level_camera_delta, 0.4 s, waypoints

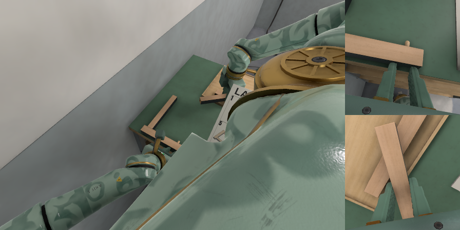R 227 542 484, 1 100 1, 17 1 -99, 22. L -5 585 250, 36 75 55, 84 -1 -54, 20. Base. Head -52 54. Camera 604, 0 81 58, 100 0 0

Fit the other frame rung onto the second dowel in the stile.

R429508469499448501478 L500500500 B500500500
